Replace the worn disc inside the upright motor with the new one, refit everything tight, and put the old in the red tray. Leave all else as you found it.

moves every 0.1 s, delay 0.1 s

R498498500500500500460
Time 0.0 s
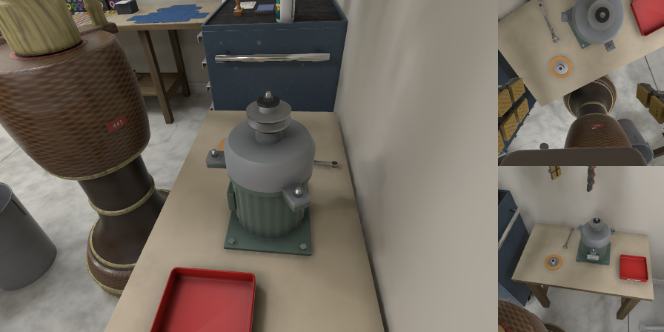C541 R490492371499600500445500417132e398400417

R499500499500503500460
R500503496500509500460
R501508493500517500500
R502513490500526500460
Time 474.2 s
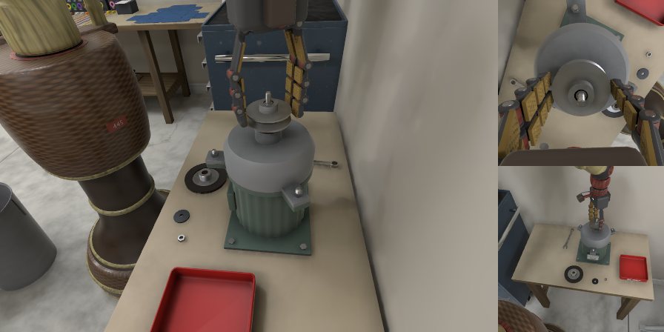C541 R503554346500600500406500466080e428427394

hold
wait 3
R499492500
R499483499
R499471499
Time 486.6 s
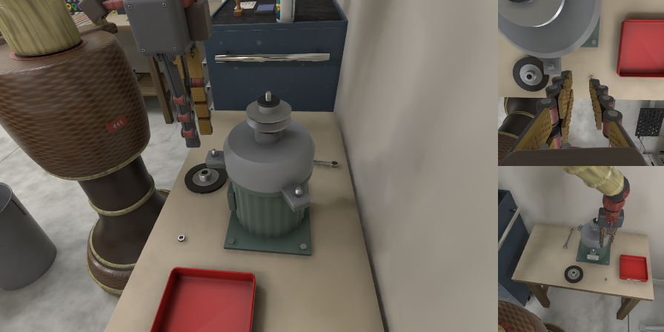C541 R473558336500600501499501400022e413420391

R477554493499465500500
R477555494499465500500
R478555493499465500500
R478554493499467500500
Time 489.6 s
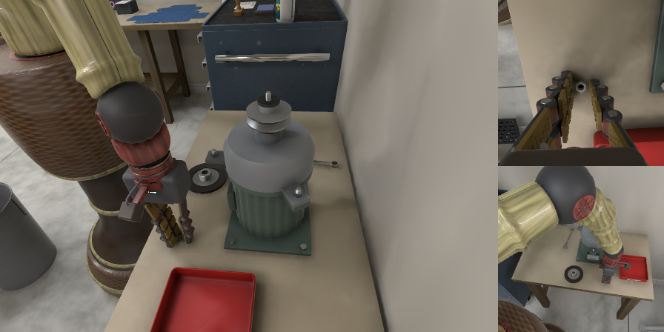C541 R456613331500600500599500485022e422452369

hold
hold
hold
R500498501
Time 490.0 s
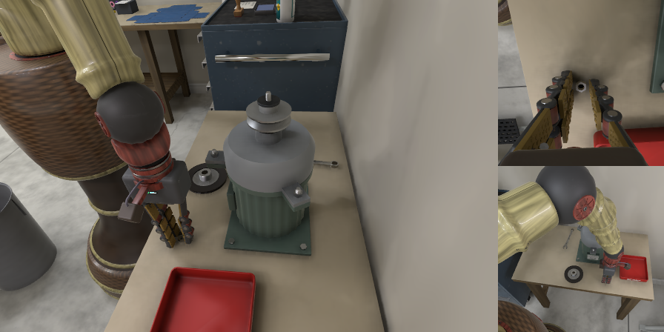C541 R456613330500600500599500485019e422452369

hold
R500498501500500499496
hold
hold
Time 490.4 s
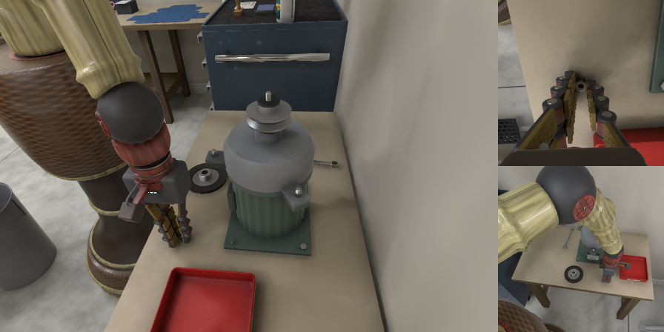C541 R456613330500600500599500485012e422452369

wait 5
R500498501
hold
hold
R499498501
R499497501
R500489501
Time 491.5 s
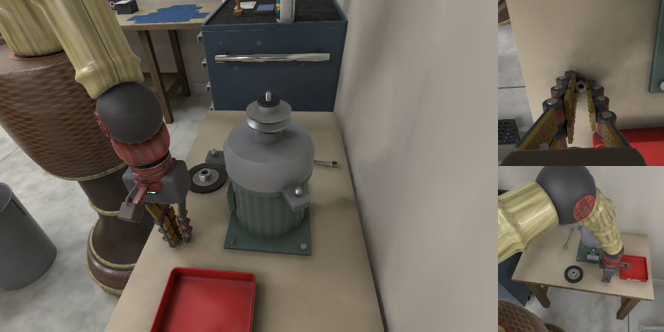C541 R456613331500600500599500485012e422452369

R502478502500498500500
R508462504500493500500
R515451506500488501500
R521442508500484501500
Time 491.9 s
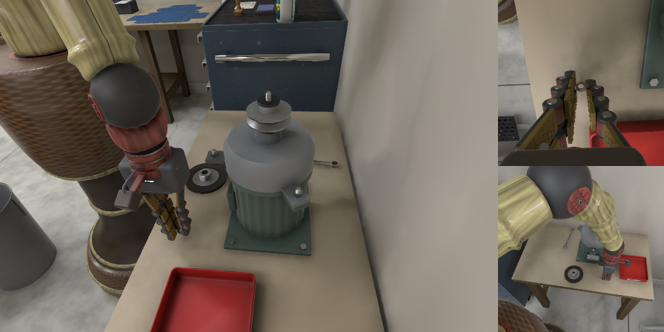C541 R458605331501600500599499489012e420446372

R523439509500482501500
R524437509501481500500
R524437509501481500500
R524436509501481500500
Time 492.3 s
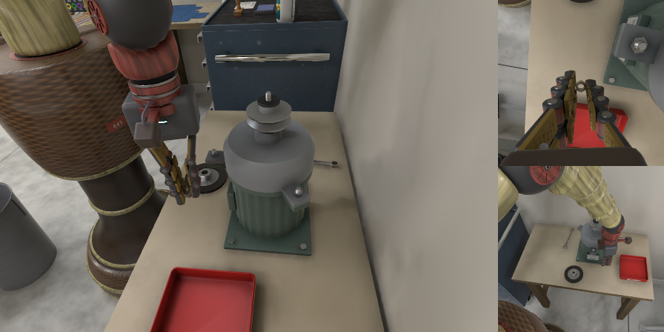C541 R468578335500600499599500517012e417428385

R524436509501481500500
R526437509501480500500
R529440510500480501500
R538449513500479501500
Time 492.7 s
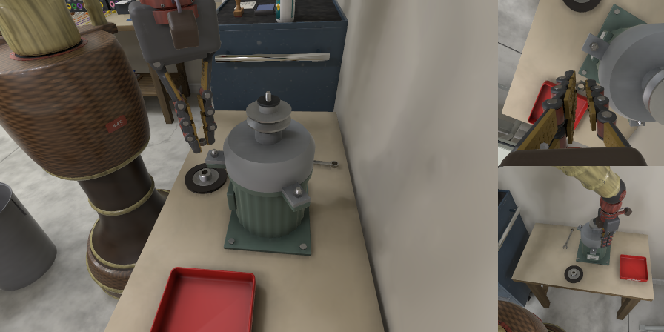C541 R477555338500600500592500540012e414420392

R545460516501479500500
R546476516501481500500
R541490514500485499500
R527502510500491499500
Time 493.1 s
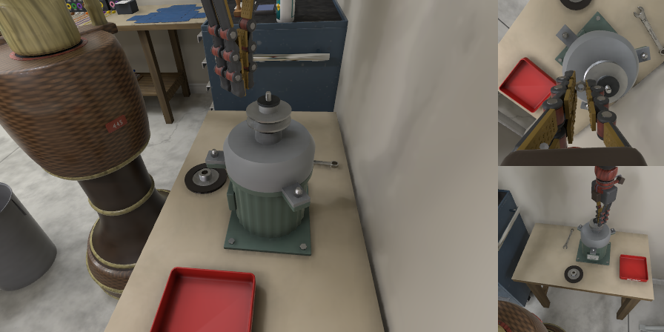C541 R495538343499600500576501565012e419418396

R513508505500496499500
R503507502
hold
hold
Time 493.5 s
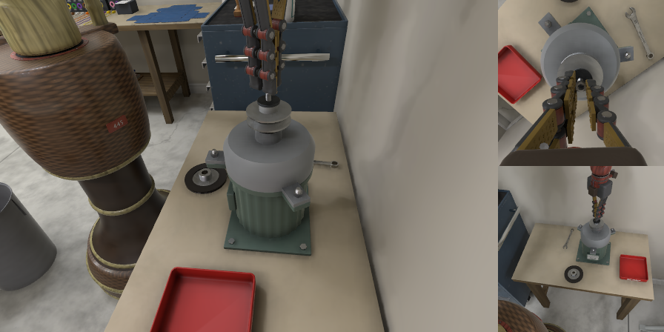C541 R503541346500600500570501571012e424421396

hold
hold
hold
R498498499
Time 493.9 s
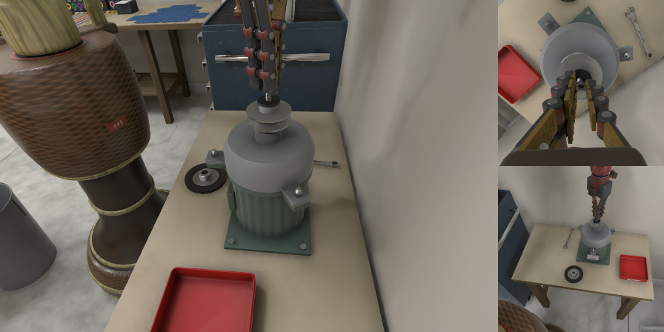C541 R503541346500600500570500571012e424422396

R497498498
hold
R498499500
hold
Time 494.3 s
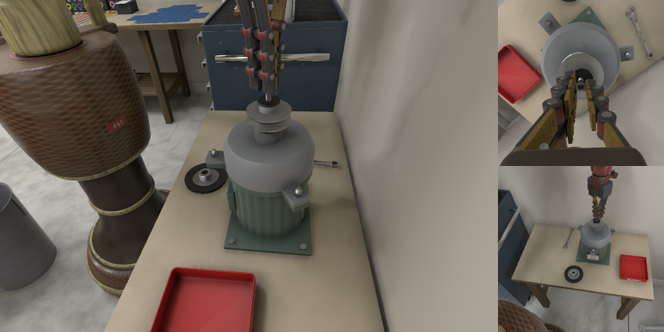C541 R503541346500600500570500571012e424421396

hold
R499500499
R499502499
R499504499
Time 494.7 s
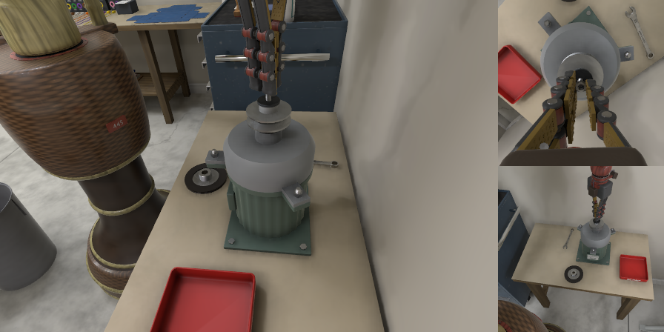C541 R503541346500600500570500571012e424422396

R499504500
R499504500
R499506500
hold
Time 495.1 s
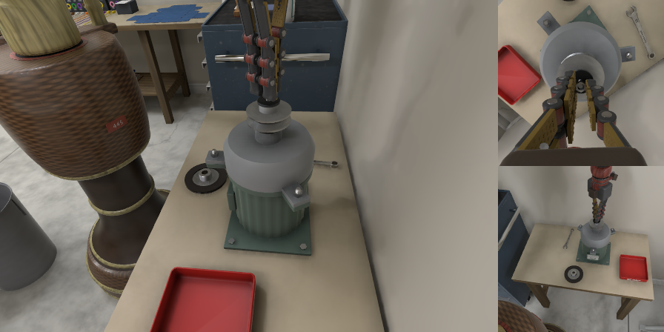C541 R503543346500600500570500571012e425423396

hold
R499499500500523499500
R499499500500546499500
R499499500501557500500
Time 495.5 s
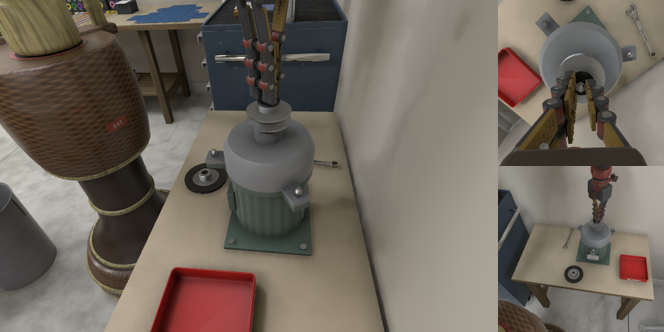C541 R503544346500600500578500563012e425423395

R500499500501558500500
R500499500500558499500
R500499500500558499500
R500499500500558499500
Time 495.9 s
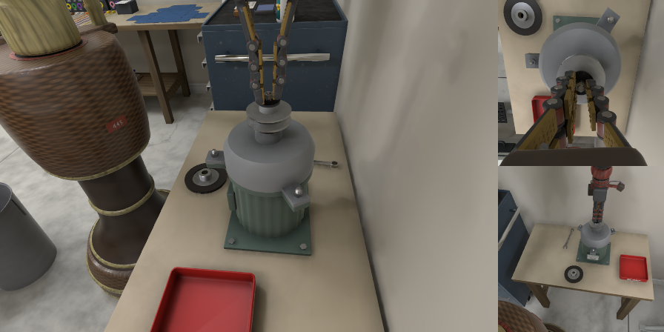C541 R503544345500600500599500485012e425423395

R500499500500558499500
R500499500500558499500
R500499500500558499500
R501499500500558499500
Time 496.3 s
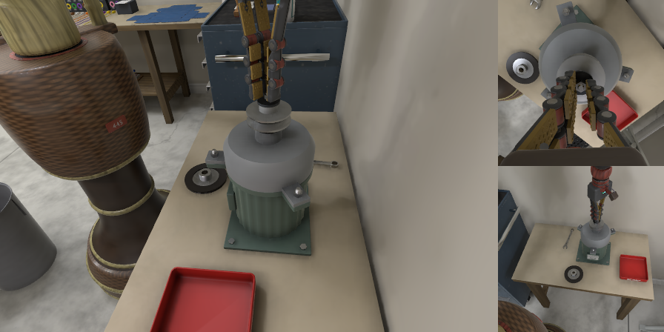C541 R503544346500600500555500417012e425423395

R501499500500558499500
R501499500500559499500
R501499499500559499500
R501499499500558499500
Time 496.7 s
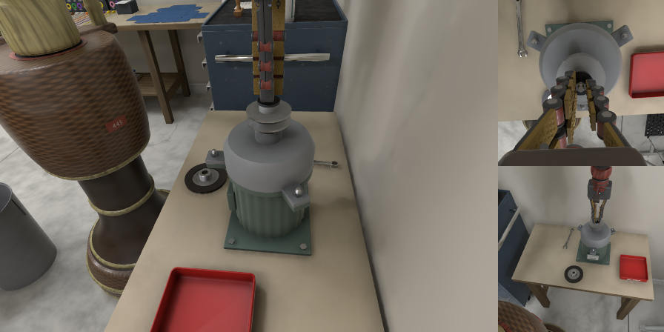C541 R503544346499600500475500403012e426423395

R501499499500558499500
R501499499500558499500
R501499499500558499500
R500499499500558499500
